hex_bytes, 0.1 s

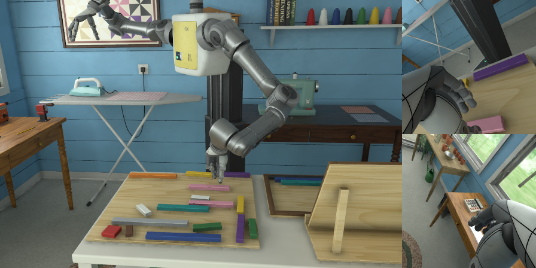R -571 57 1717, 0 100 0, -84 0 -54, 104, tips 9 -10 133, 25 112 135, 7 113 135, -11 113 131. L 58 547 1144, 1 100 -4, 25 -4 -97, 29, tips 15 -28 134, 25 -73 136, 7 -73 135, -11 -44 72. Base. Camera 604, -1 31 95, 100 2 0

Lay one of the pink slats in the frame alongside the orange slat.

80080080080080080000080080080080080080080080080080080080079F7F08218227F78E8B86800800800800800800800800800800800800800800800
